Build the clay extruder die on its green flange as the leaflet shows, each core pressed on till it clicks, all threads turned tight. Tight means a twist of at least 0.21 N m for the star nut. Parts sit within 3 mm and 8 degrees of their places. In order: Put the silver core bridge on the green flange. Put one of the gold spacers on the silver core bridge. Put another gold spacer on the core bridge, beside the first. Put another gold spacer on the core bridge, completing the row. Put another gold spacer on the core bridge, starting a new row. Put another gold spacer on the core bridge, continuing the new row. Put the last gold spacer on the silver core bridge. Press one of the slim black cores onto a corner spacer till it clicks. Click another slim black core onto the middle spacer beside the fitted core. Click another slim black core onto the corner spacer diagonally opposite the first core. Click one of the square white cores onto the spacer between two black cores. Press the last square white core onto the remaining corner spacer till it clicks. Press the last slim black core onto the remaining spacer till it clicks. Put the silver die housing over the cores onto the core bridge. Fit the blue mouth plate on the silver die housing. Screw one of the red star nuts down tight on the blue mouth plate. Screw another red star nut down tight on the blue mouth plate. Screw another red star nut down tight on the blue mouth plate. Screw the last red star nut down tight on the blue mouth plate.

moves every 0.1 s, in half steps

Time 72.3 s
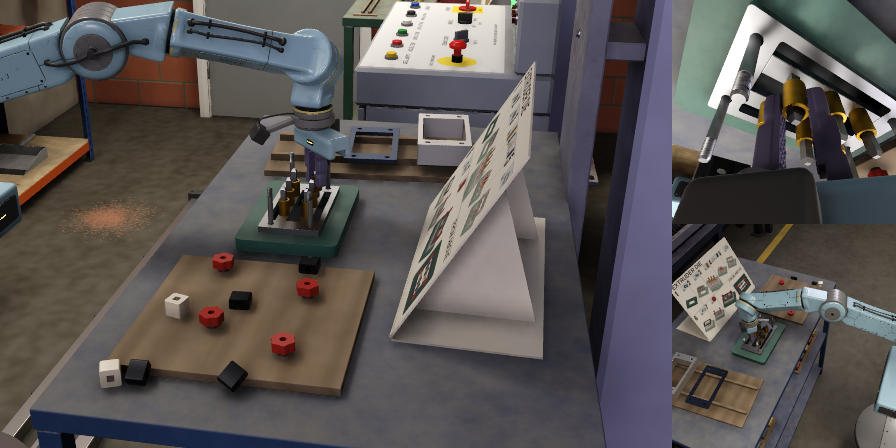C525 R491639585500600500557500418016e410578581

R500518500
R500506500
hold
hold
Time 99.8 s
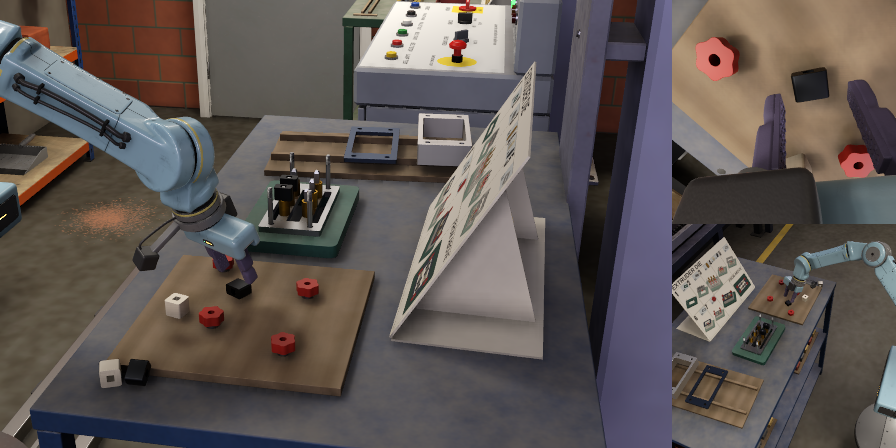C525 R463641515524593528576500436043e377560516

R500504500510500494500
R502506499520500486492
R503510495528500478500
R505512497533500473500
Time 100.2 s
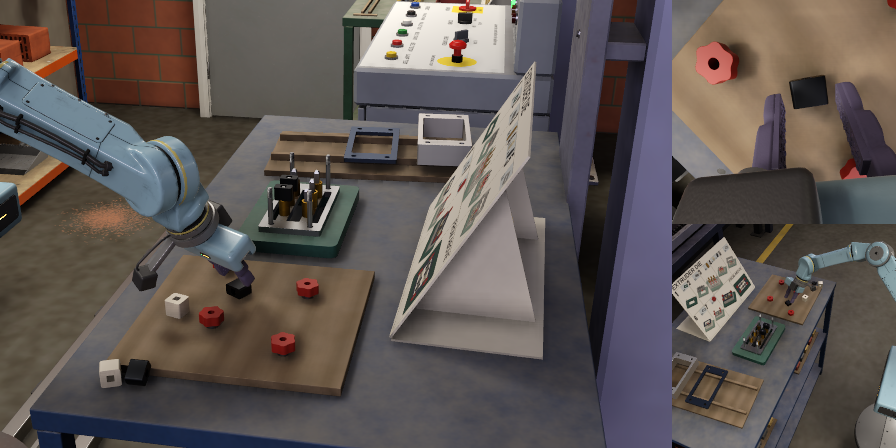C525 R463643514535584542577500436035e373565508

R503522497525502479500
R502530499513502489500
R504522501
R503510497500500498465
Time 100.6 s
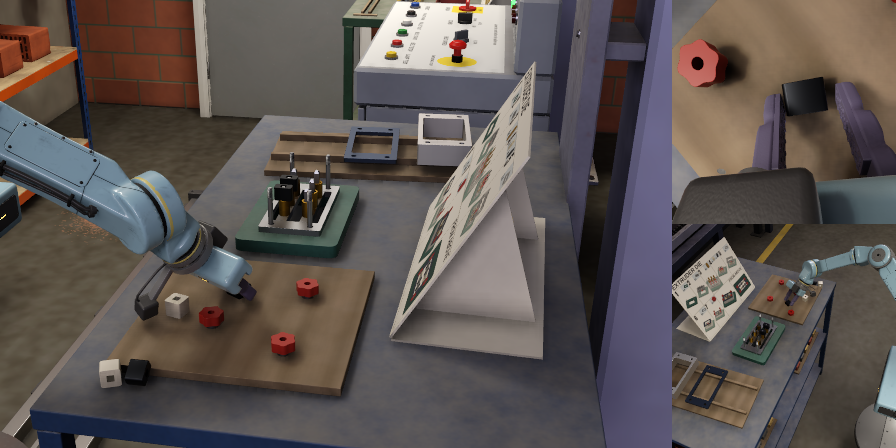C525 R464647514542577549576500435035e370574501

hold
R500500498
hold
hold
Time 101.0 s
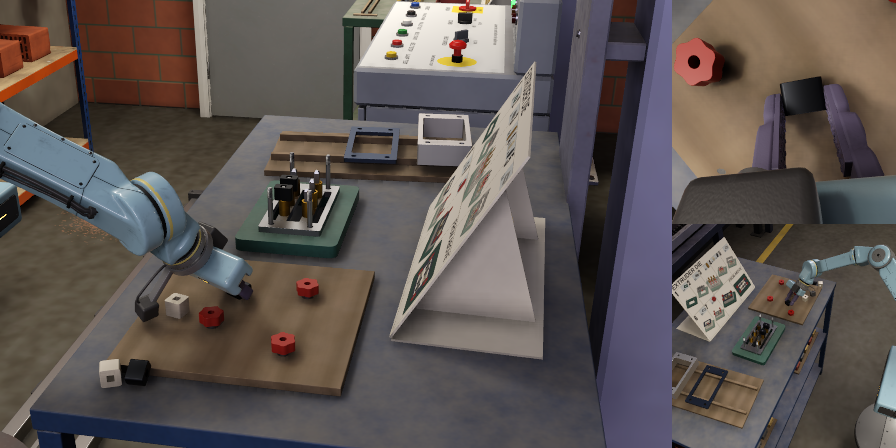C525 R464647514542577549576500435027e370574501

hold
hold
hold
R501494502501500502500
R503478507505504505500
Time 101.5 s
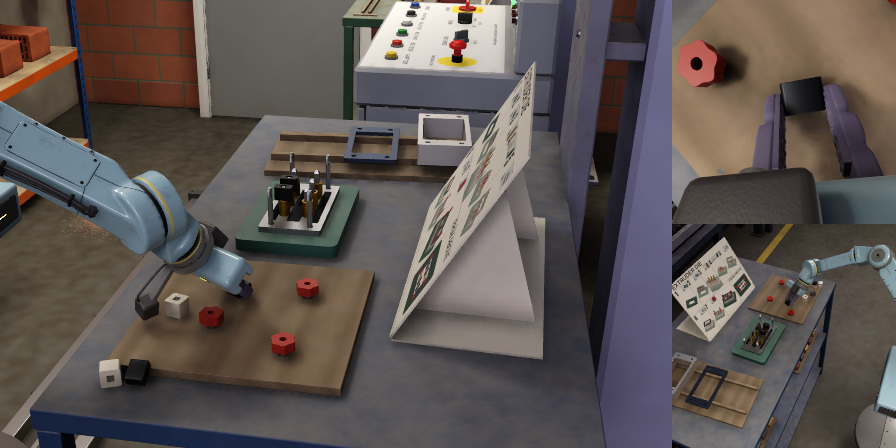C525 R464647514541577549576501435027e370574501

R507462516508512510500
R518454539521530525500
R530454565533548543500
R535458580541558553500
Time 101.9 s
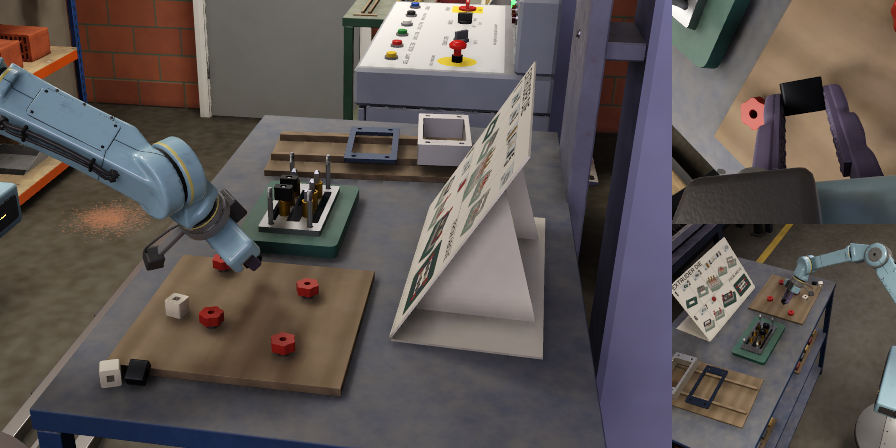C525 R469637524537576553552530420027e374568508

R535462580541560555500
R537464580540560559500
R537466580537558560500
R537466580535558560500
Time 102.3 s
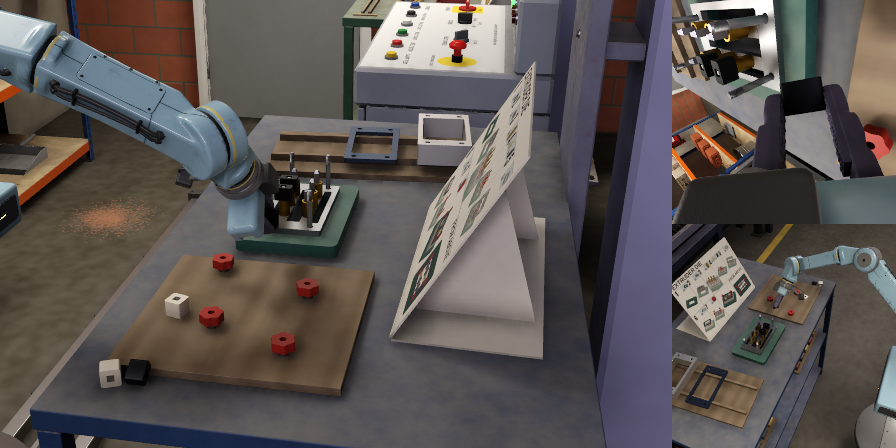C525 R477629542530574560493565424027e385563522

R535466578533558561500
R535466580532558563500
R537466580532558565500
R537466580530556565500
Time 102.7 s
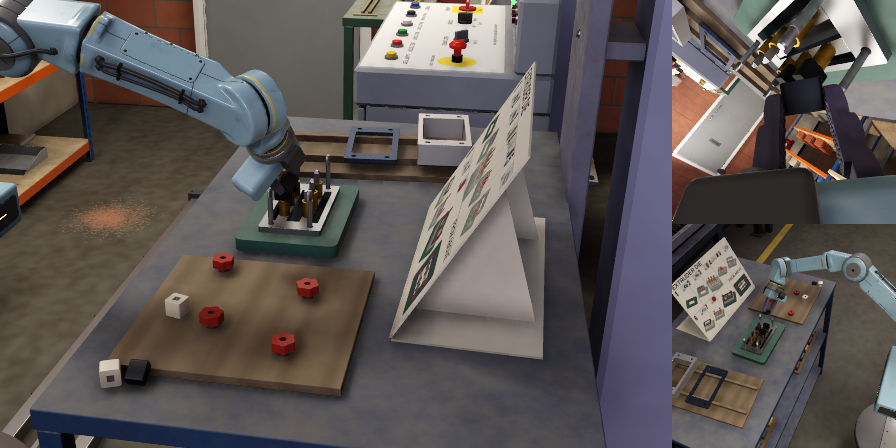C525 R485622559523571567434562457027e395563537

R535468580530556567500
R535470580529556568500
R535480578527552568500
R535506572522548565500
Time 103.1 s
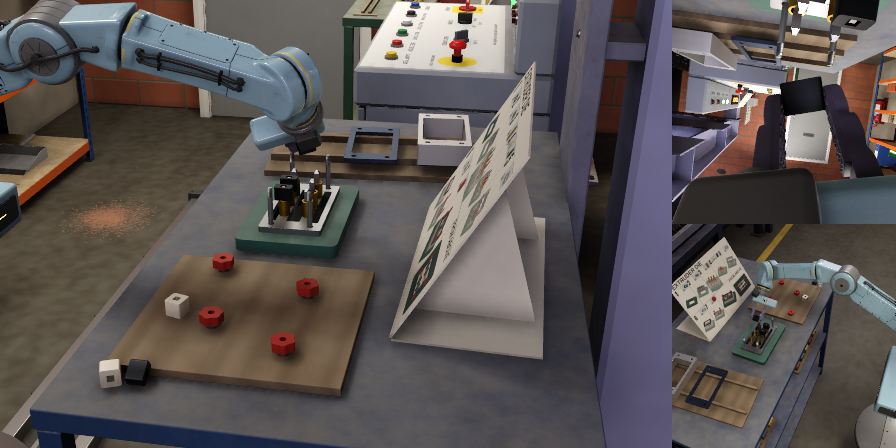C525 R493617576517566573403523501027e403570551

R530534565519542560500
R518548539512526536500
R507548514505512514500
R501528502
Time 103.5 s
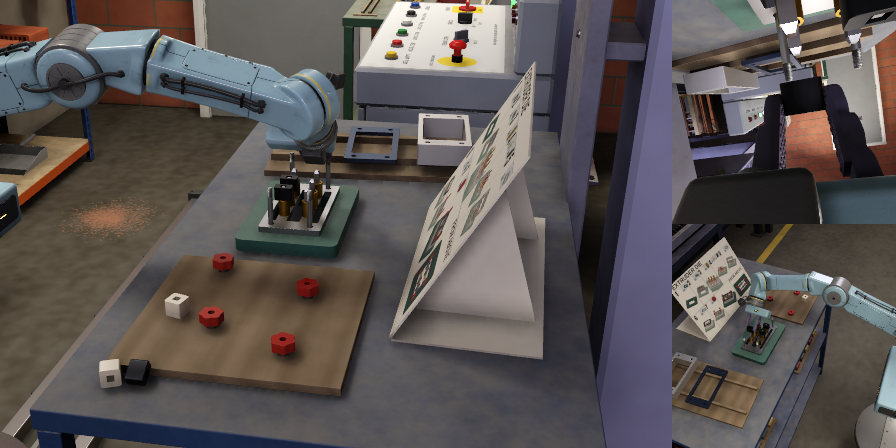C525 R496626583514564575402500518027e409581557

hold
hold
R499498498
hold
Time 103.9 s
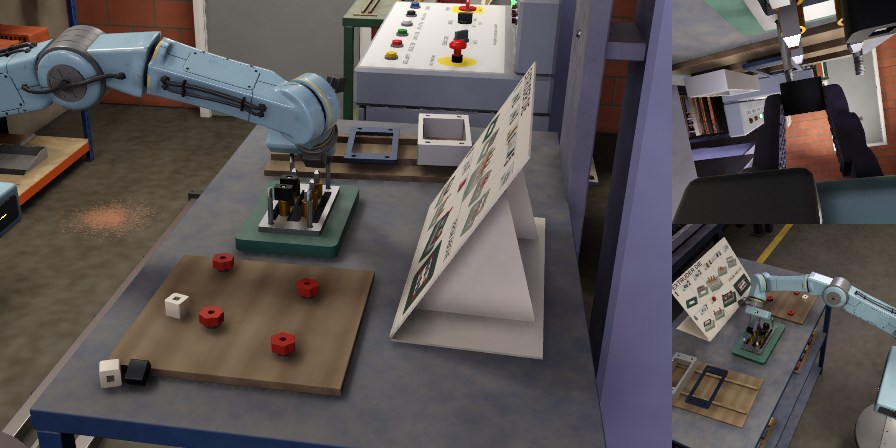C525 R496627583514565575402500518027e409581557

hold
hold
R500508502
R497518503500498500500
R499522504
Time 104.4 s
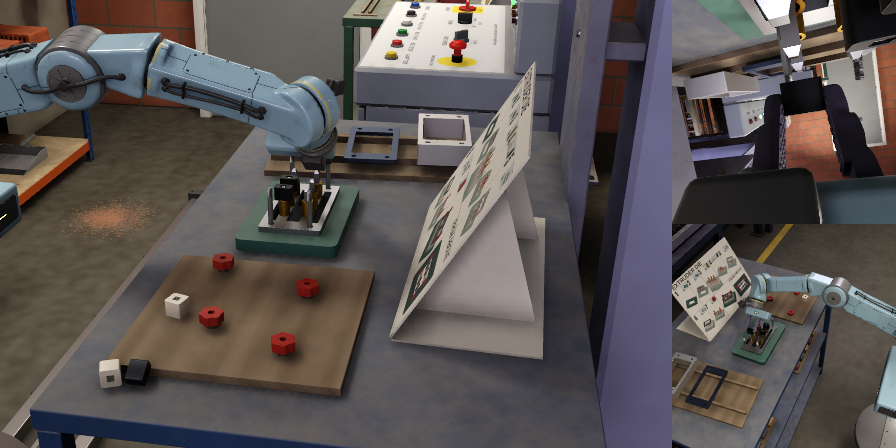C525 R496628584514564575402500518027e409582557

R500520502
R500520500
R500524500
R500522500
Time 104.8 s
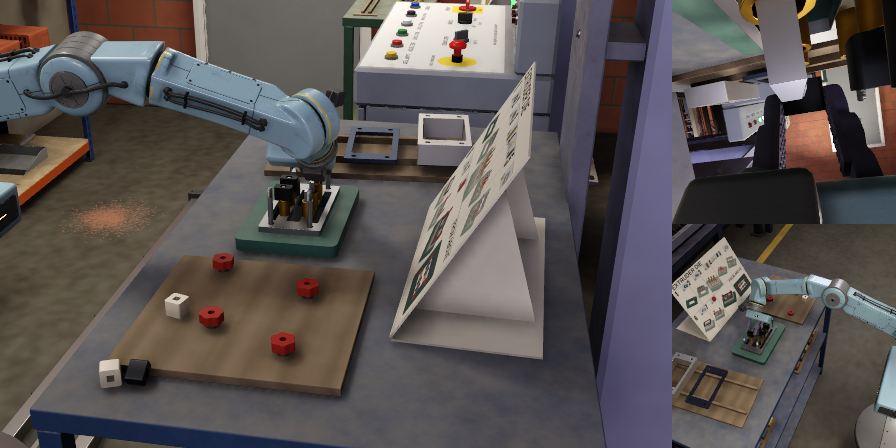C525 R496633584513564575402500517027e410584557

R500514500
R500506500
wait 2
R500510502
R501516504
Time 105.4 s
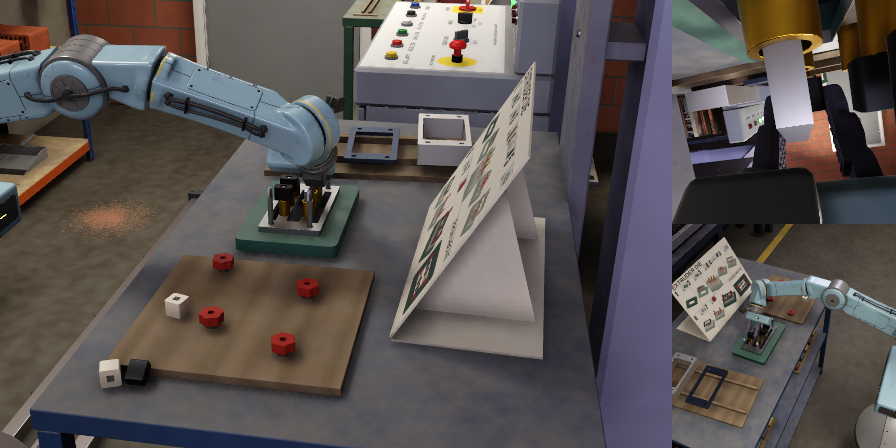C525 R496634584514564576402500517027e410585556

hold
R501516504
hold
hold
R500506502
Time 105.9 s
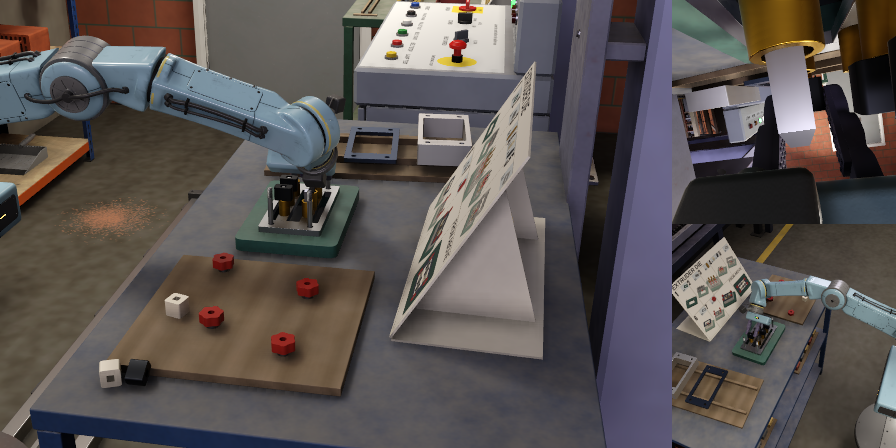C525 R496635584514564576402500518027e410585556

R500500500
R498498500
hold
hold
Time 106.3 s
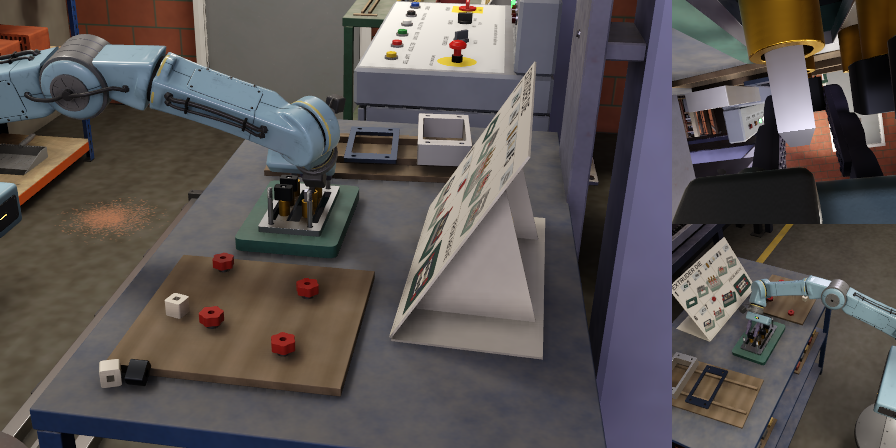C525 R496635584514564575402500517027e410584556

R500498500
hold
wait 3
R500500500
R500502500500500500510
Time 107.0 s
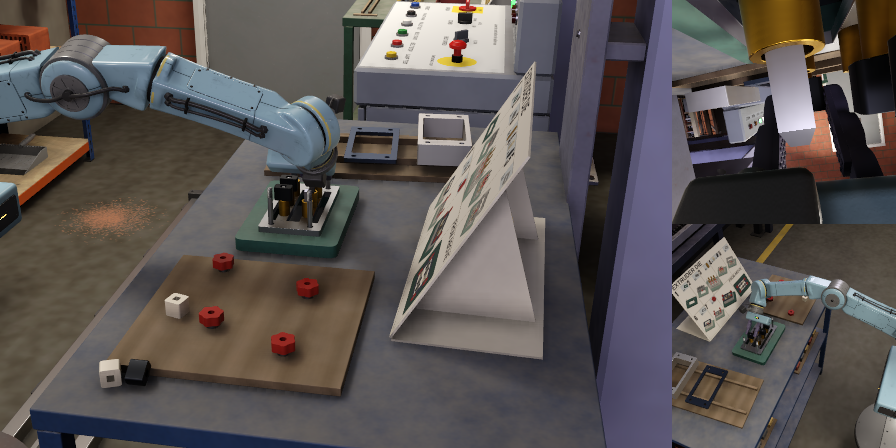C525 R496635584514564575402500517027e410585556

R500502500500500500505
hold
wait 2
R500498500
R502492500
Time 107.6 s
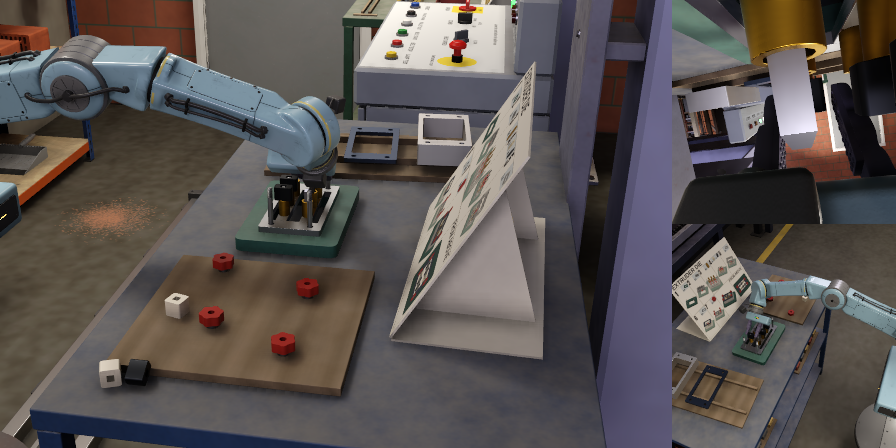C525 R496635584514564575402500518032e410585556

R502474500
R500454500498500500500
R496430493496498499500
R488422481493494494500
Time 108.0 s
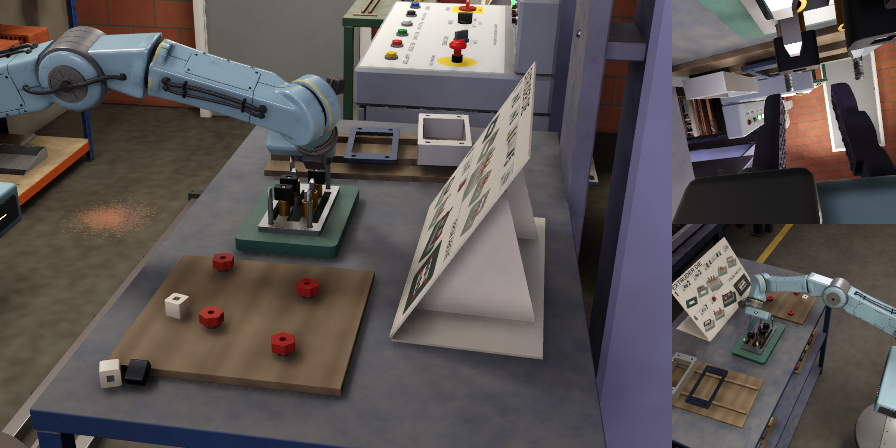C525 R496625583513565575401501517032e409581557

R473444450483484486500
R455478422472474479500
R448508408466468478500
R447526403466466478500
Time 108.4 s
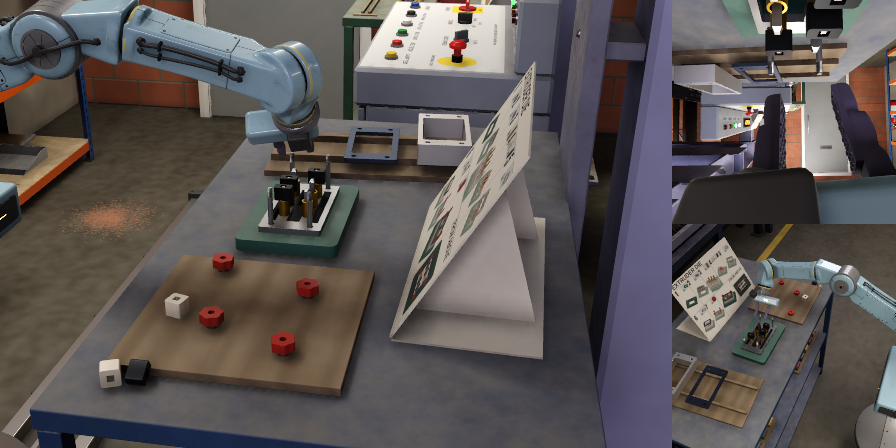C525 R487619569511576564401516498032e403567552

R447534403466464480500e466458461
R445536401465462482500
R445534403465460484500
R445534403466460486507
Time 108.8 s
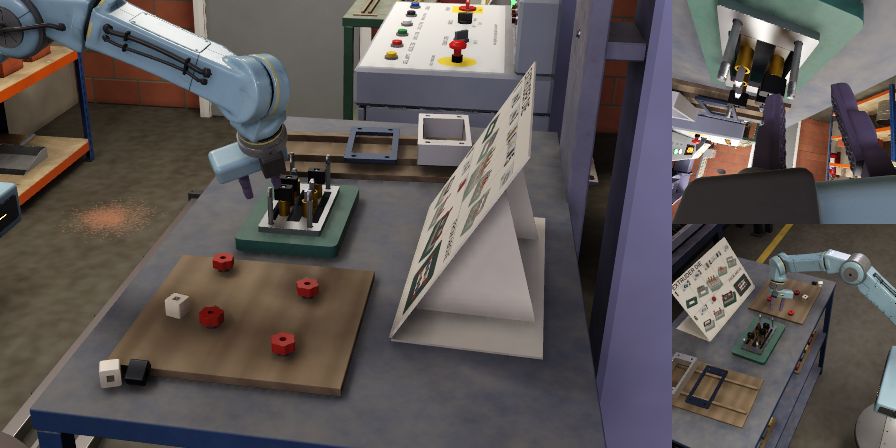C525 R475626547508589545410525465032e395559545

R447532403468460488500
R447532401467458490500
R447532403467458492500
R447532403468458495500
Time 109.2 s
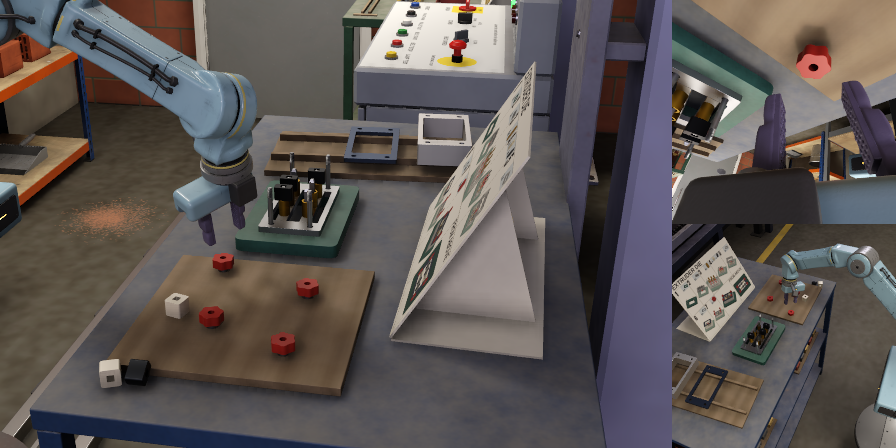C525 R463633526504597524428520434039e389554539

R445532403470456497500
R450530408471458499500
R460522427475468500500
R472516446481476502500
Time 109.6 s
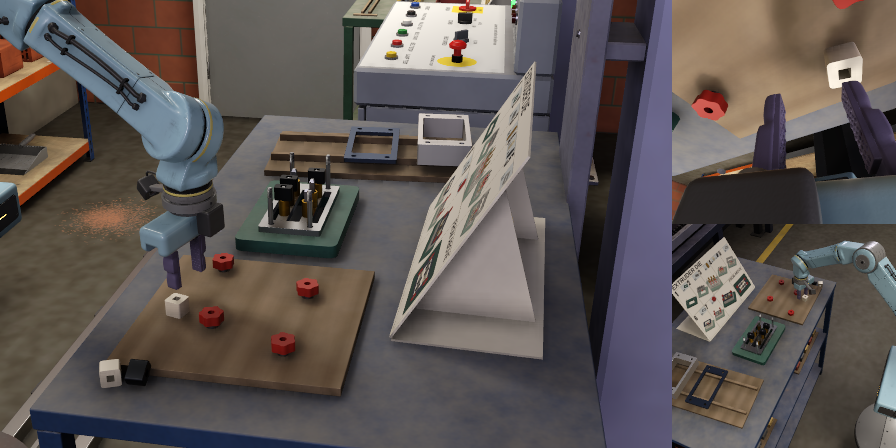C525 R452639507501600505451504413039e385551535

R484510472489486502500
hold
R500500500
hold
hold
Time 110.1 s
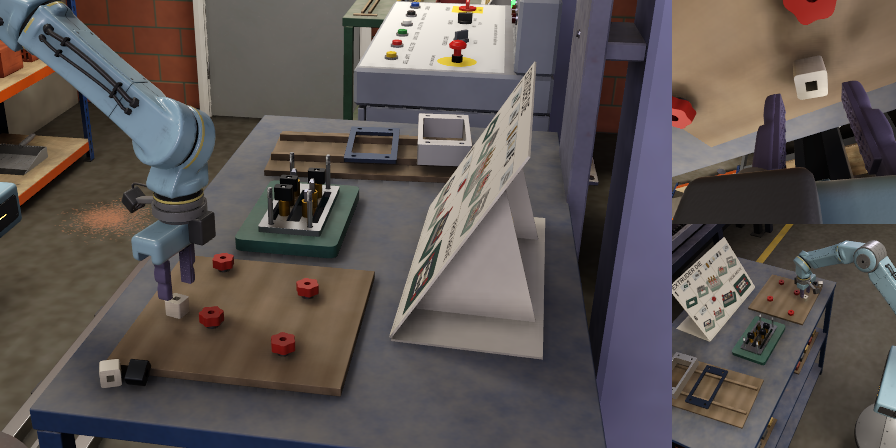C525 R450640504500600500457500410039e385551535

R497514495500502500500
R494528488500502500492
R496538491
R499536498
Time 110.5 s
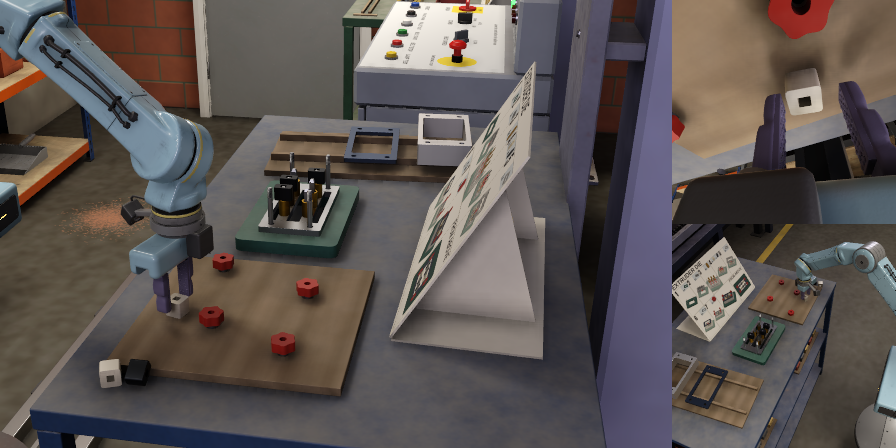C525 R450645502500600500456500410033e386554533

R499522498
hold
R499500498
R500500500500500500469
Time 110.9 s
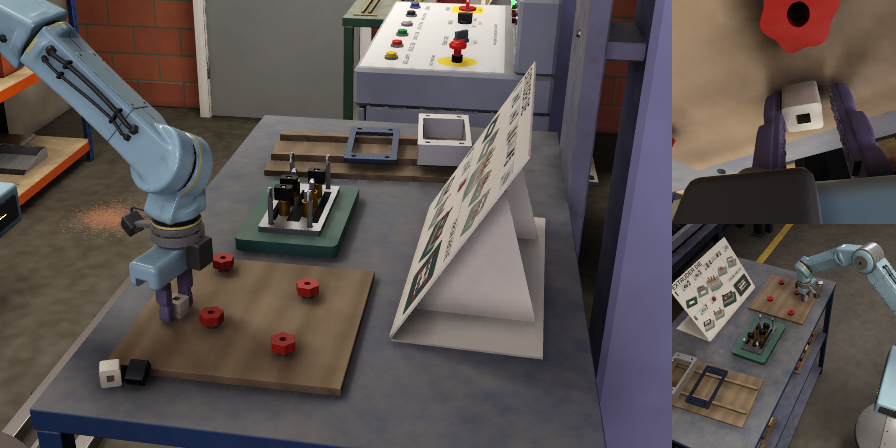C525 R449648502500600500456500410031e386555532

hold
R500500498
hold
hold
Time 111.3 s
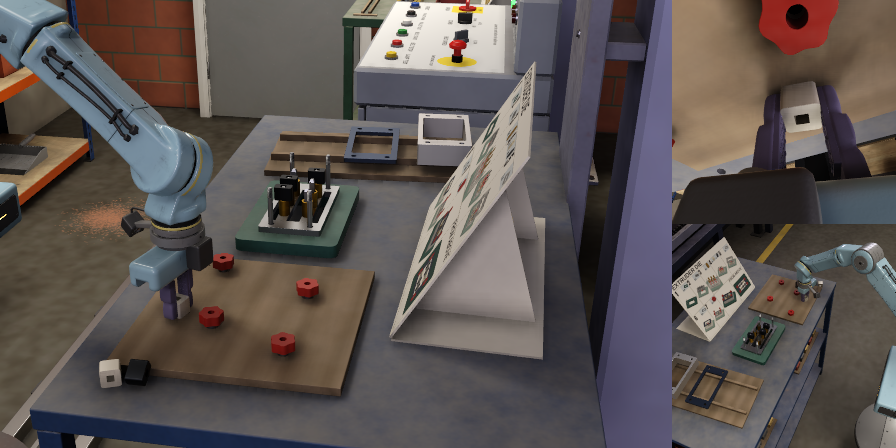C525 R449648501500600500456500410023e386555532

hold
hold
R500498500
R500494500
R500474500
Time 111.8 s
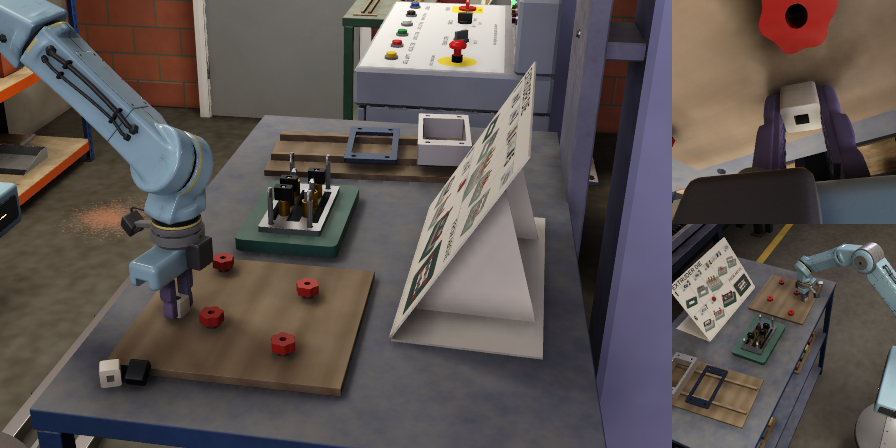C525 R449648501500600500456500410023e386555532

R501454504
R510440529500498500500
R522440556500494500500
R530452581500492500500
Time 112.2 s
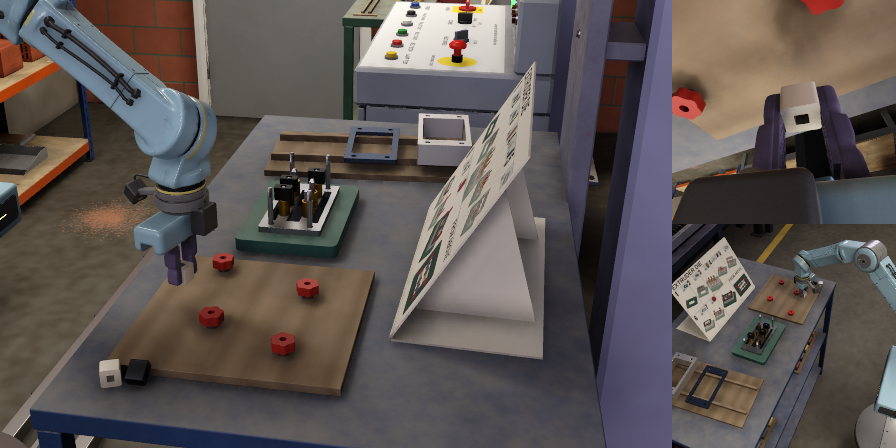C525 R452636508500600500457500410023e384549537

R535468595500492500500
R539478604500490500500
R539480604500490500500
R539482604502490500500
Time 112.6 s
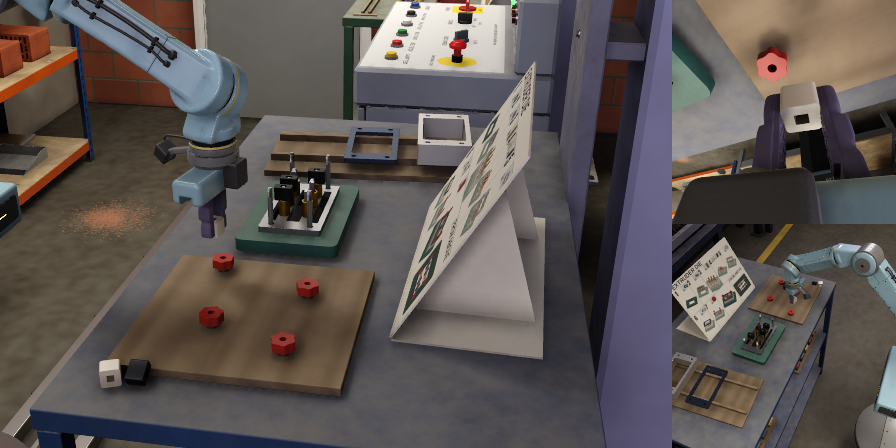C525 R460631529500600500464500407023e388546549

R539482604502490500500
R539482604500492500500e522508546
R539482604500492500500e522512546
R539482604500490500500e525516551
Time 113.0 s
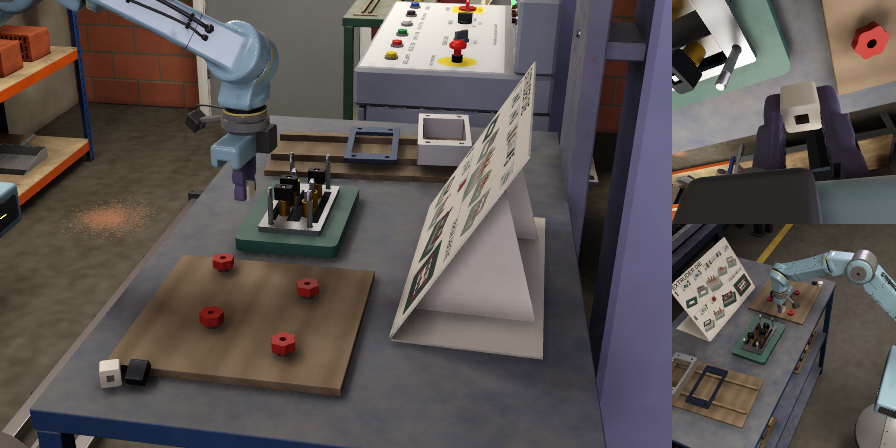C525 R469627551500600500470500405023e392548559

R539482604500490500500e526520553
R539482604500490500500
R539484604500490500500
R540494602500492500500
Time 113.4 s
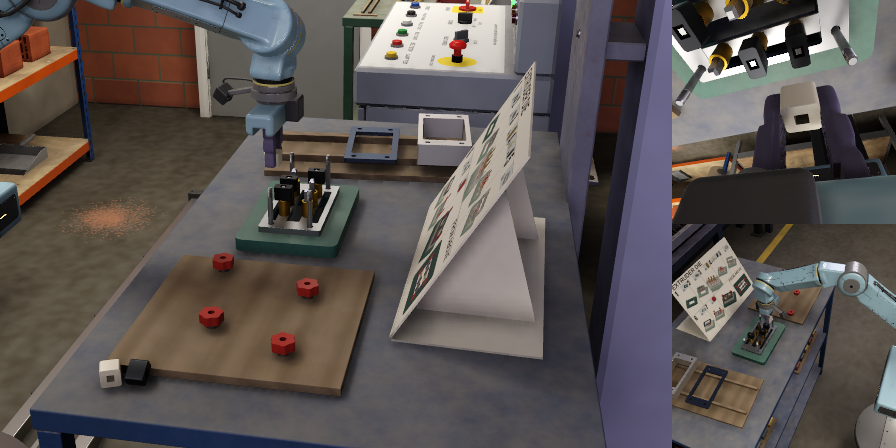C525 R478623574500600500478500403023e398554572

R536508593500492500500
R524528563
R513538534
R506528510502498499500
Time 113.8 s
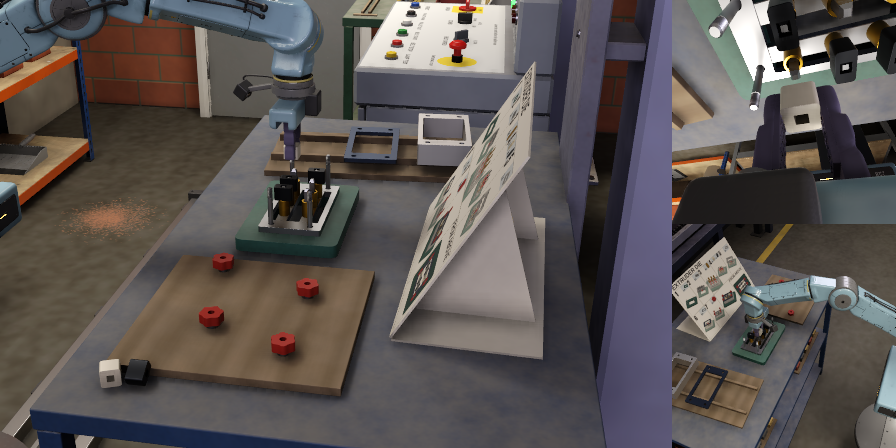C525 R484627589499600500481499402023e404562580

R501510502
R498500500500500500500
hold
hold
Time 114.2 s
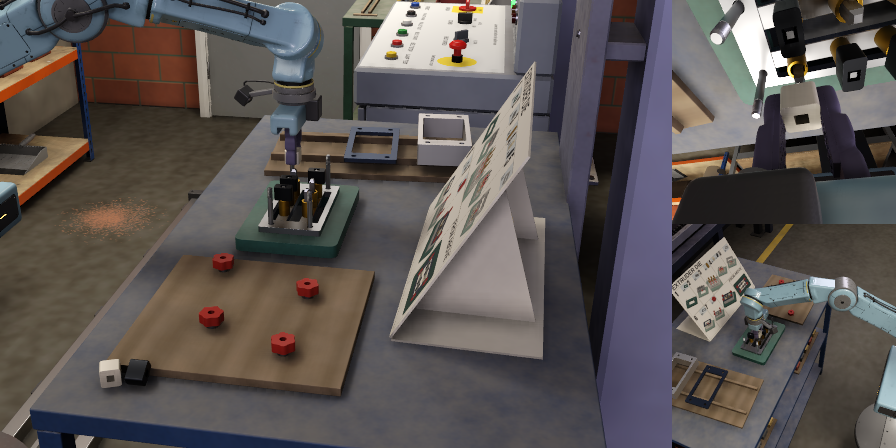C525 R484629589500600500482500402023e404563580

R500512498
R501524496498500501500
R500532498
R500532500
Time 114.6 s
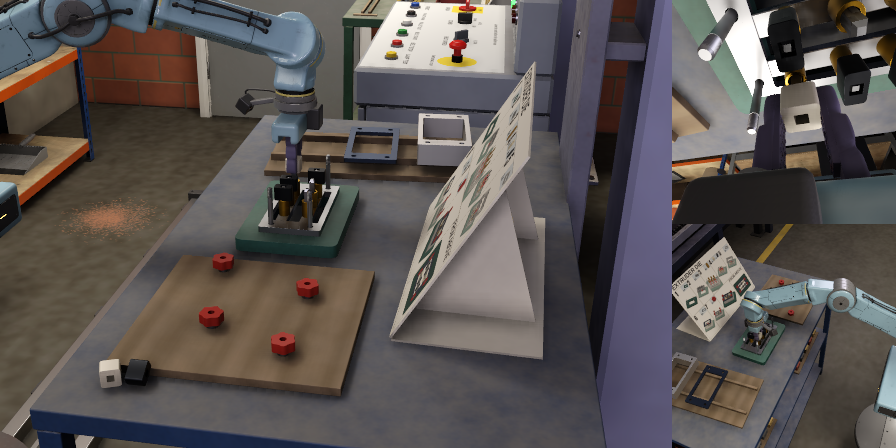C525 R484633589499600499482499402023e405565580

R500526500
R500518500
R500508500
R500506500
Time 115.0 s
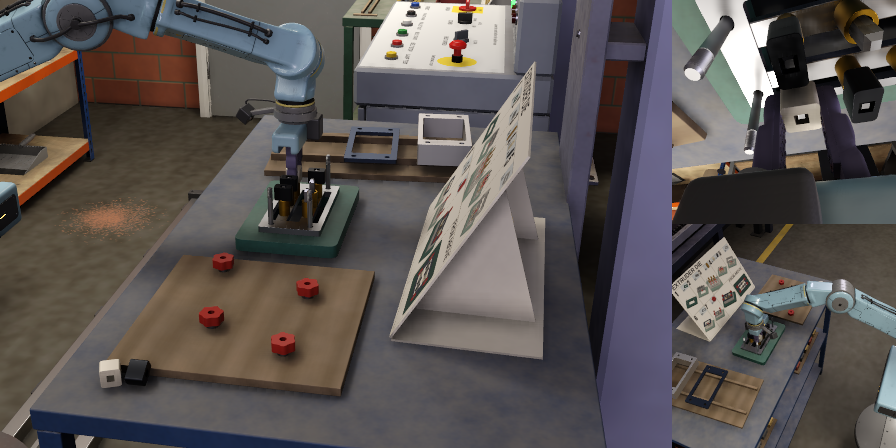C525 R484637589499600499482499402023e405566580

hold
hold
R500514500
R500522500
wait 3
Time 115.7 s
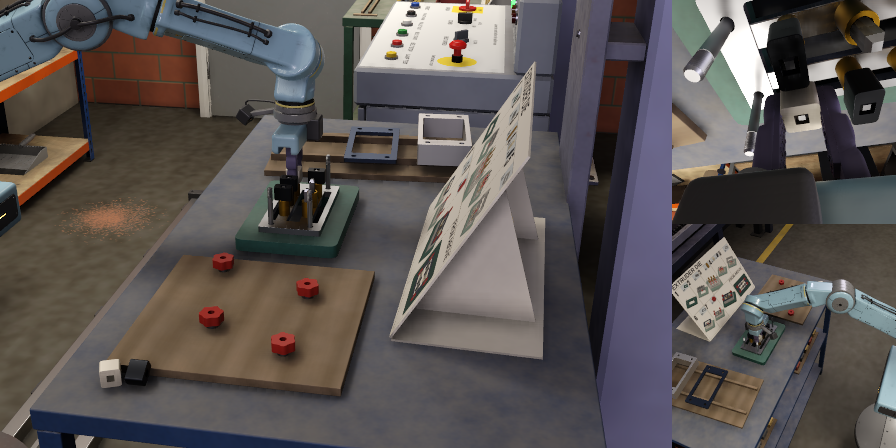C525 R484637589500600499482499402023e406566580

R500510500
R500500500
R500498500
hold
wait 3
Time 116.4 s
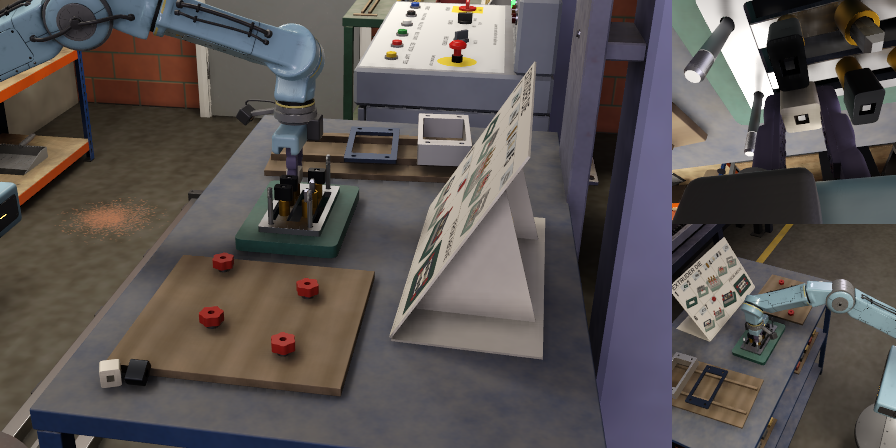C525 R484637589500600499482499402023e405566580

R498500500
R500502500500500502510
R500502500500500502506
hold
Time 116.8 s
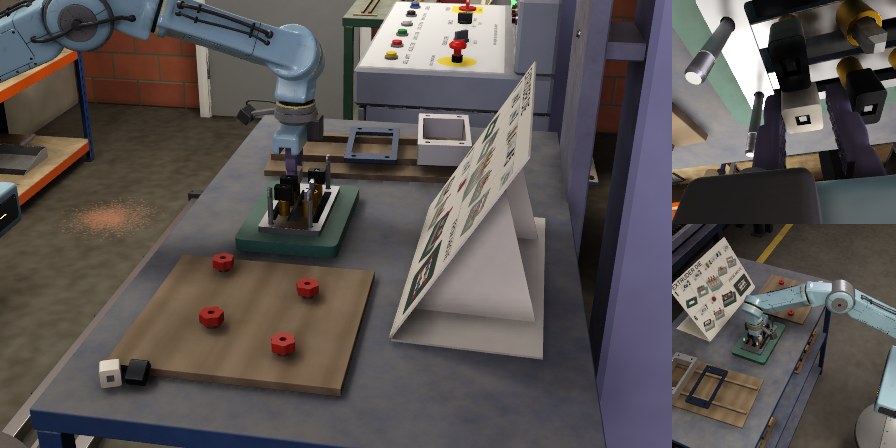C525 R484637589499600499482499402029e406566580

hold
hold
R500498500
R500492500
R500472502
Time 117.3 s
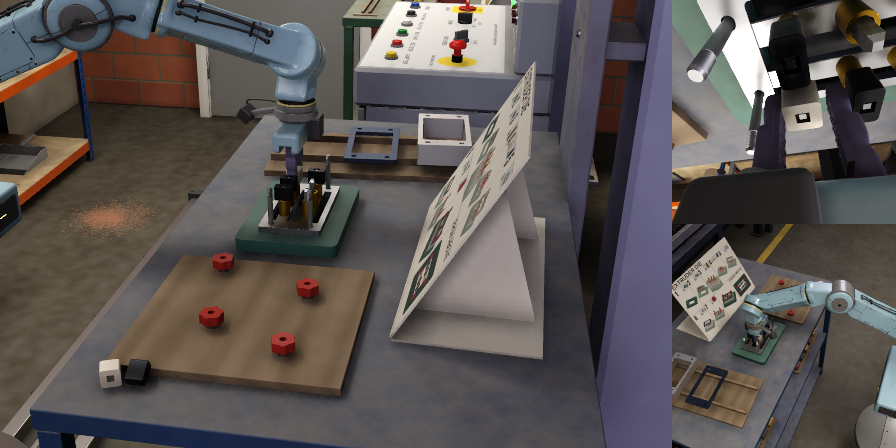C525 R484636589499600499482499402029e406566580

R499452498
R490438481500498500500
R483438459500496500500
R471460430500494500500
